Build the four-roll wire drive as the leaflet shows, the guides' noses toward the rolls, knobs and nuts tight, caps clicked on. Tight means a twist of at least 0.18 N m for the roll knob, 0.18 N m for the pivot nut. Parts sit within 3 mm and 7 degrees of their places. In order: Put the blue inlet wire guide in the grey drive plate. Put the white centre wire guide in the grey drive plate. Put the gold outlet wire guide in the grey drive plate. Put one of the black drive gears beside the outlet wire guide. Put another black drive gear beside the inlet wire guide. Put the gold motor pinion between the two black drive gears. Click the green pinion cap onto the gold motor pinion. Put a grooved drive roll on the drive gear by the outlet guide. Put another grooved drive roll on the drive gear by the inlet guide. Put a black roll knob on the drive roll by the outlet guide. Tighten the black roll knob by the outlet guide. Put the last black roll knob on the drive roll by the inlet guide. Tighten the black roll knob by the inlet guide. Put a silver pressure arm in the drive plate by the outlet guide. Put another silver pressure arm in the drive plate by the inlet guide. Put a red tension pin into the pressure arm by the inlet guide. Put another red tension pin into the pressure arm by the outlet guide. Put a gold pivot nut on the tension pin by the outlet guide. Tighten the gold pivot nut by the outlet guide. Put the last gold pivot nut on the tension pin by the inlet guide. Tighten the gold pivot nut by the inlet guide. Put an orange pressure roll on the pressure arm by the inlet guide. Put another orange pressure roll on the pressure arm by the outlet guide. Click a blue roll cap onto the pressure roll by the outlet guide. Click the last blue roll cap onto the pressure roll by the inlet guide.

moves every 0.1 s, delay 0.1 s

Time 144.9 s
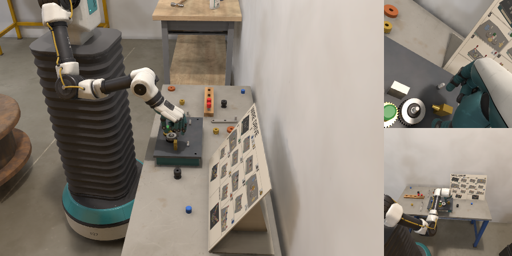C535 R482696526500600501598501483030t515515624i515578626m506544574r490540566l479539559e384662556

hold
R500499501
hold
hold
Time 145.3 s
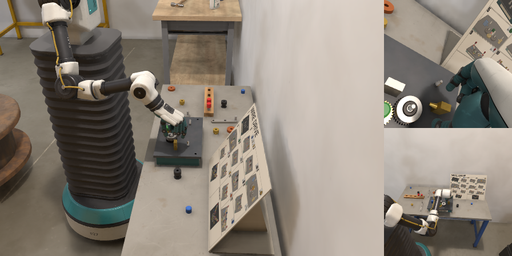C535 R482697525500600500598500482030t515515624i515578626m506544574r490540566l479539559e384662556

Ri501501500m500500501
Rt500494501i502508501m499501511
Rt500484501i505518501m498513534
Rt500477499i506520499m499544546
Rt500479498i506517498m501557536
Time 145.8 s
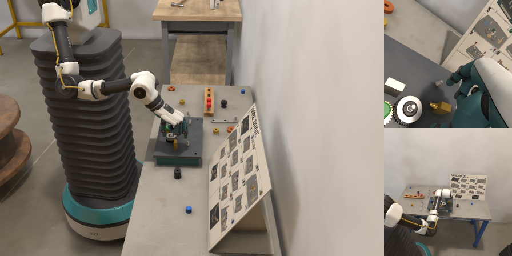C535 R482697525500600500598500482052t515504626i518592627m505550601r490540566l479539559e384662556

Ri504510498m502542514
Rm502523501
hold
hold
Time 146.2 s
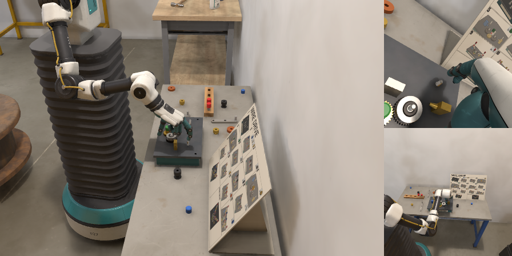C535 R482697525500600500598500482096t515488623i523606624m506603625r490540566l479539559e384662556

hold
hold
R500497498t500517501i500488501m500488500
R500495495500501501500
R501494493t500514501i500488500m500488500
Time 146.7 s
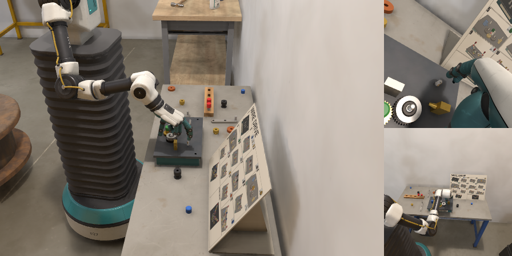C535 R482697524500600500598500482086t515497624i523597626m507599625r490540566l479539559e384662556

R501494493t500513500i500489500m500488500
R500494493500501500500t500514500i500489500m500488500
R500494492t500513500i500489500m500488500
R501497489499503500500t500509500i500489500m500488500
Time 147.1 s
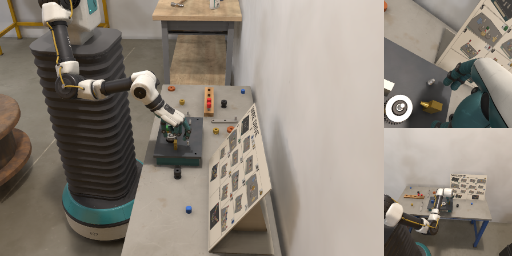C535 R482695521499600501598501481057t515513624i523585626m507585625r490540566l479539559e385660554

R502501485499505500500t500502500i500494500m500493500
R501503483500506500500t500502500i500495500m500495500
R501503482500506500500i500498500m500499500
R501503482500506500500t500506499i500496499m500497499r500500498l500500499
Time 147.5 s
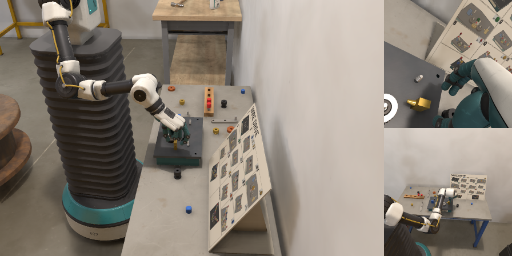C535 R483696514499600500597501474039t515520625i523574626m507574625r490540566l479539559e387659552

R501503483500506500500t500502500i500498500m500498500r501500500l500500501
R501503484499505500500t500506499i500496499m500496499r500500499l500500499
R501502485499505499500t500498500i501500500m500500501r500500501l500500501
R501502486499505499500
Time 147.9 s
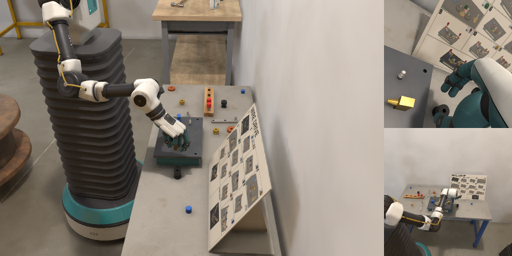C535 R483698507499600500594501467030t515525624i523570625m507570625r490540565l478539559e389657550

R501502486500505500500
R501503486500505500500l501500500
R501503486500505500500
R500504490
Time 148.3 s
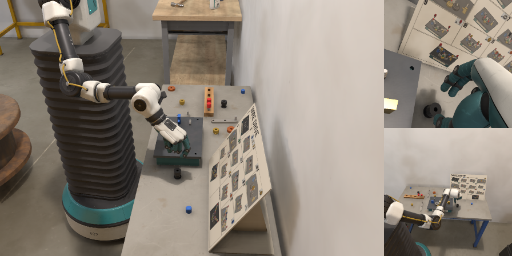C535 R484700501500600501592501461035t515522624i524572625m507572626r490540566l479539560e392656550

R500503494499502500500
R499505497
R500505497
R500505497500501500500
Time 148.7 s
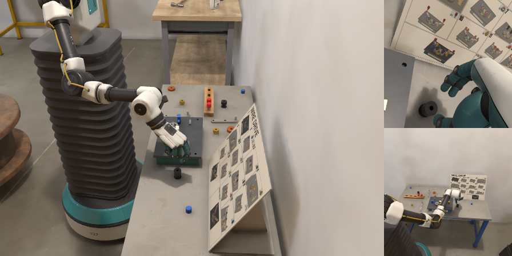C535 R484702498499600500591501458035t515522624i524572625m507572626r490540566l479539560e393655550

R500504497
R500502498
hold
hold
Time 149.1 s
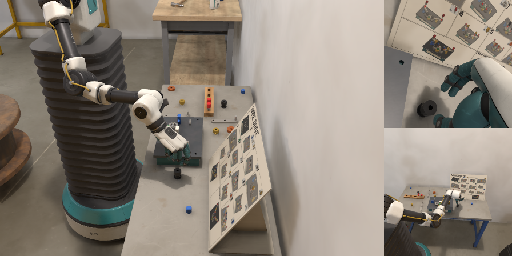C535 R484704497499600500590501457035t515522624i524572625m507572626r490540566l479539560e395655550

R499498502
hold
R499502502
R499510502499500499500
R499518502
R499525502
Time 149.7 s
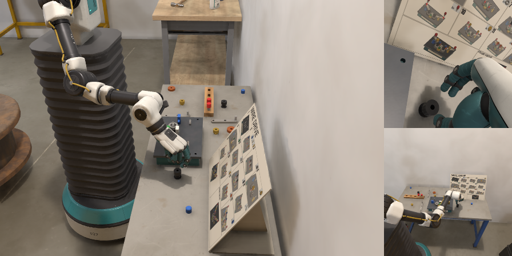C535 R484707497500600500590500457035t515522624i524572625m507572626r490540566l479539560e395655550

R500524501
R500520501
R500513501
R499505501
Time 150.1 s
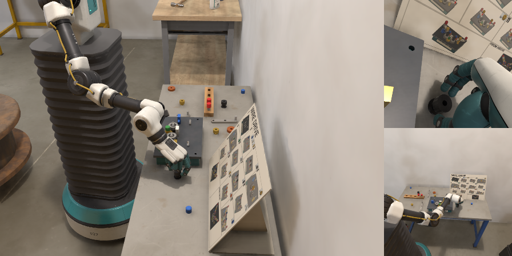C535 R484716497500600500590500457035t515522624i524572625m507572626r490540566l479539560e398656553

hold
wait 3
R499497501
hold
hold
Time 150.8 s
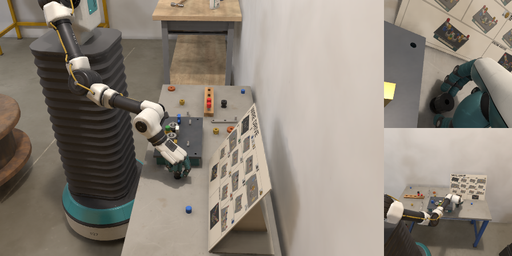C535 R484718497500600500590500457035t515522624i524572625m507572626r490540566l479539560e398656554

R499498501
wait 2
Rt500504500i500496500m500494499
hold
Rt500504500i499496500m500494500
Rt500503500i500496500m500496500
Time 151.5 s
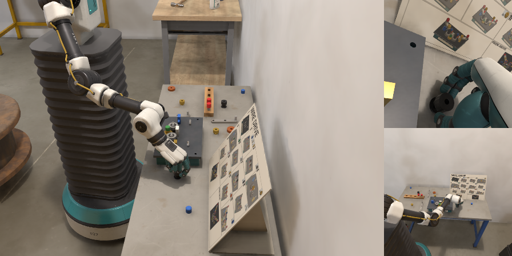C535 R484718497500600500590500457028t515525624i524569625m507567625r490540566l479539560e398656553

Rt500503500i500496500m500495500
Rt500499500i500496500m500499500
Ri500495500m500501500
Rt500504499i499499500m500498499
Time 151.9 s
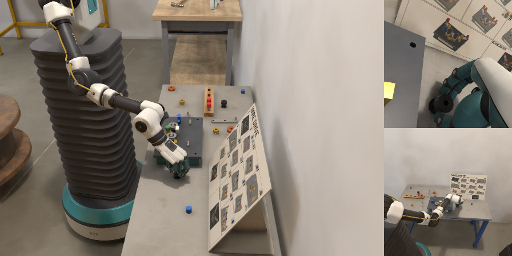C535 R484718497500600500590500457024t515525624i524564625m507564626r490540566l479539560e398656553

Rt501511498i499499499m500495498r500500498l500501498
Rt501510498r500500497l501500497
R499492501t501506499m499497499r500500497
R499480502t500507499i500496499m499496499r500500497l500500497
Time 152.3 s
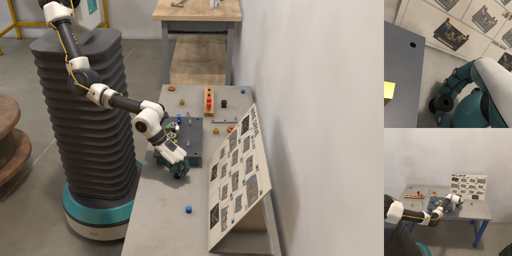C535 R484718497500600500590500457022t515527624i524565625m507564625r490540564l479539557e398656553

R499467504500494499500t500508498r500500497
R498460507501482500500r500500497l500500498
R497460511501471500500t500510498i499495499m500495498r500500497l501501498
R497463514500464500500t500511498i499494499m500494498l501501498
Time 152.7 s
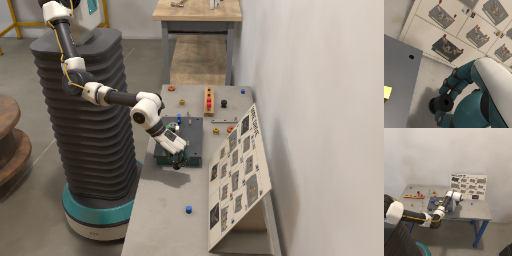C535 R484706498500600500596500471021t515528624i524565625m506563625r490540560l479539555e394655550

R496469518500462500500t501512497m500493497r500501497l500501498
R497474521501462500500i499494498
R497478523501462500500l500501499
R496483526501462500500m500494498r499501499l500501499
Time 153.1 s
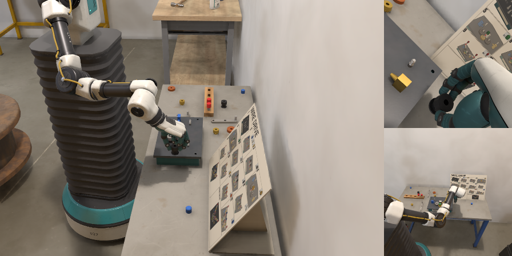C535 R483695505500600500598500522021t515528624i524564625m506563625r490541557l479541552e392649542

R495486527500462500500
R495489529501462500500
R495491530501463500500r500502499
R494493532501462500500
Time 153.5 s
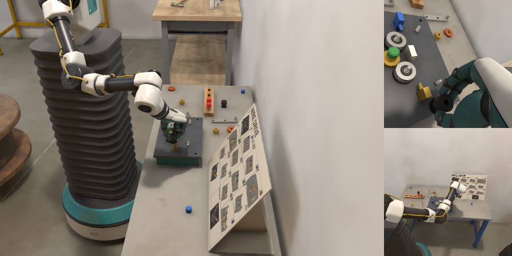C535 R481690515500600500574500567021t515528624i524564625m506563625r490542557l478542551e398645541

R494495534500462500500
R494496536501463500500
R494499535501469500500
R494503530500478500500
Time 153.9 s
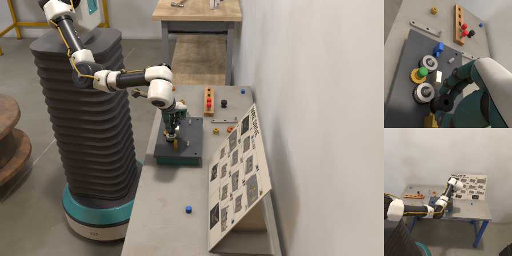C535 R479689528501600500532500595021t515528624i524564625m506563625r490543556l478542551e406645546

R496505520500488501500
R497503510
hold
hold
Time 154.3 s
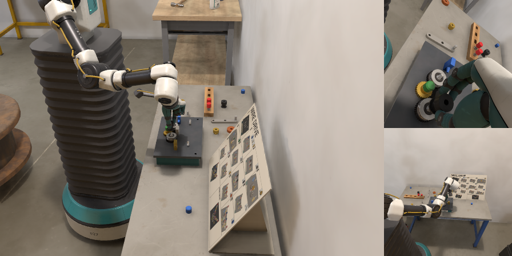C535 R478691535500600500517500599021t515528624i524564625m506563625r490543556l478542551e409647550

hold
R500498502
R501500502
R501502502
R501503502
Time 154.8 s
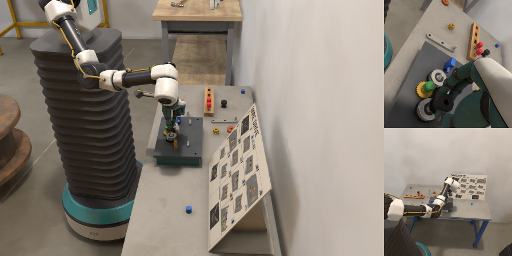C535 R478691535500600500517500598021t515528624i524564625m506563625r490543556l478542551e410647550

R500504502
R500504502
R499504501
R499504501
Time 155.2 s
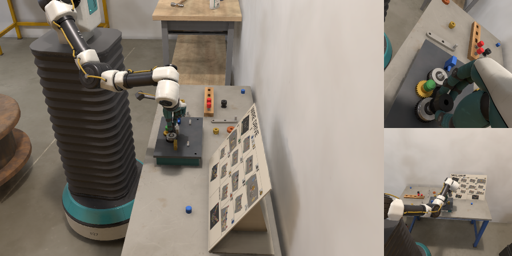C535 R478693535500600500517500598021t515528624i524564625m506563625r490543556l478542551e410648551

R499505501t500512497
R499505502
R499504502
R499503501
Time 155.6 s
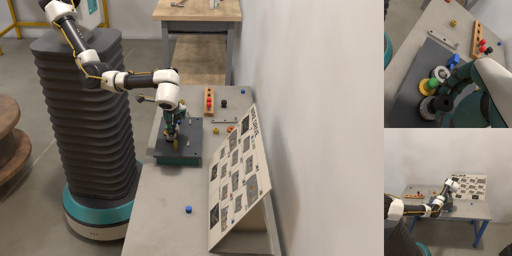C535 R478696535500600500517500598021t515528624i524564625m506563625r490543556l478542551e411648552

R499501501
hold
hold
R500499501500506499500t500514496i499493498m500493497
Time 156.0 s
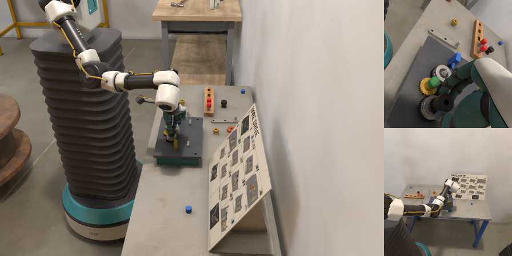C535 R478697535500600500517500598021t515528624i524564625m506563625r490543556l478542551e411648552

R500499501500514499500
R500499500500532500500t501515496
R500499500500547500500
R500499500500555500500
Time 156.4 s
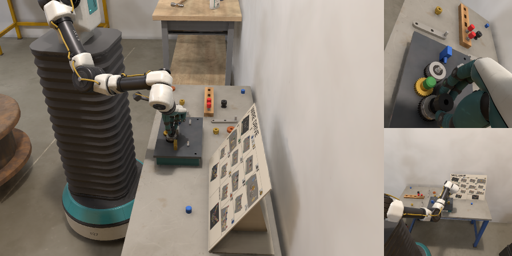C535 R478697535500600500545500589020t515528624i524564625m506562625r490543556l478542551e404651550

R500499500500555499500
R500499500500555499500
R500499500500554499500
R501499500500554499500
